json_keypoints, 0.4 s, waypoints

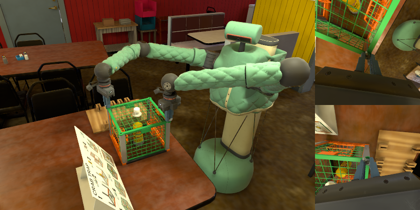R 972 -155 226, 0 0 -100, 16 -99 0, 14. L 753 143 224, 0 0 -100, -100 -5 0, 14. Camera 1337 916 903, -47 -71 -53, -84 55 0
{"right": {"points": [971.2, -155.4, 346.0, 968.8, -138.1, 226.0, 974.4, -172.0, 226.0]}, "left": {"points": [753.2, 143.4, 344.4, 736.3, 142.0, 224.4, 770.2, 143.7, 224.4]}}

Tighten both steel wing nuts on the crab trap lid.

{"right": {"points": [971.3, -154.9, 345.9, 970.8, -144.7, 226.0, 972.2, -164.7, 225.9]}, "left": {"points": [752.5, 143.8, 343.8, 742.3, 143.6, 223.8, 762.3, 142.8, 223.8]}}
